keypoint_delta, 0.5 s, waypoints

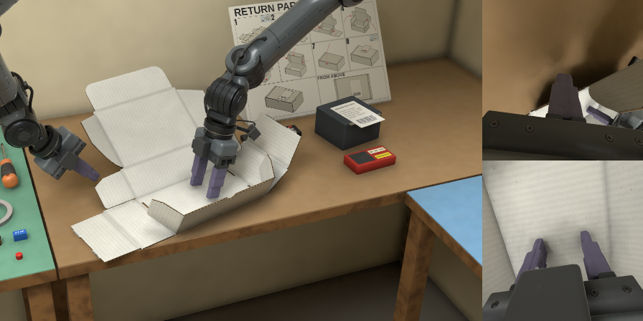R -62 899 1344, -22 96 -17, -62 0 79, 51. L -306 869 1341, 54 76 36, 60 -65 47, 0. Base. Camera 917, 1 53 85, 100 -2 0

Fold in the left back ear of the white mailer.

R502508500499501501499501501 L561490450498500500498500500 B500500500
